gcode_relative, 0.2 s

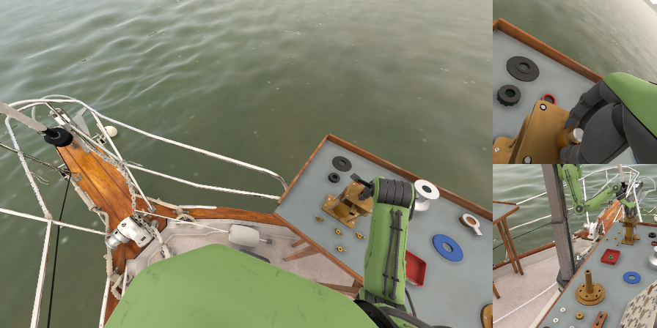R 495 -309 197, 1 -3 -100, 85 -53 2, 21, tips 14 28 124, 23 63 125, 5 64 126, -10 43 55. Base. Camera 116 24 772, 52 19 -83, 34 -94 0

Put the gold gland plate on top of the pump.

G91 G1 X-0.2 Y-0.1 Z-7.7 A0.2 B0.0 C0.0 S5.8
